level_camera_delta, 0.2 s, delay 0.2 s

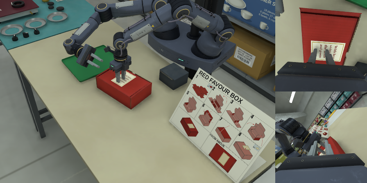R -186 880 1202, 74 0 -67, -47 71 -52, 24. L -75 961 1178, -2 100 -3, 67 3 75, 28. Base. Camera 1052, 1 67 75, 100 -1 0

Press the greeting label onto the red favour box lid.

R497495502500500500536 L501479499500500501532 B500500500
